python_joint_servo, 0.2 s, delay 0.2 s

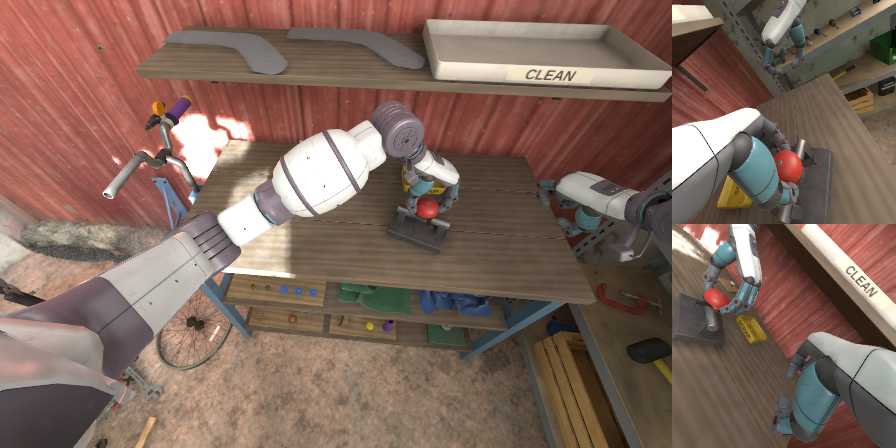R joints 41 54 -16 114 53 -55 -10, 720 -333 952, 34 -6 -94, 76 60 24, 18, tips 24 32 133, 25 85 135, 9 54 93. L joints 67 21 -47 100 54 -77 -8, 703 -64 910, 0 0 -100, -49 87 0, 51, tips 22 -22 153, 34 -92 155, 9 -93 154. Torso joints 482. Base. Camera 187 22 1438, 58 18 -79, 29 -96 0
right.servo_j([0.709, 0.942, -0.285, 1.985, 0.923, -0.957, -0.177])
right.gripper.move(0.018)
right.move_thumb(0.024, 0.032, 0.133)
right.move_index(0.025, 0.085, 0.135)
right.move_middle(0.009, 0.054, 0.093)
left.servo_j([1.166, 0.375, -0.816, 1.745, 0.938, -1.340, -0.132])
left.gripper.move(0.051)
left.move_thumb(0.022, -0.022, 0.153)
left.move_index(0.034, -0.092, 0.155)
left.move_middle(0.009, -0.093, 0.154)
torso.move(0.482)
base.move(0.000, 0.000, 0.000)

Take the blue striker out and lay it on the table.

right.move_thumb(0.024, 0.031, 0.133)
left.servo_j([1.095, 0.312, -0.815, 1.865, 0.465, -1.505, 0.494])
left.gripper.move(0.036)
left.move_thumb(0.023, -0.046, 0.148)
left.move_index(0.033, -0.080, 0.153)
left.move_middle(0.009, -0.080, 0.151)
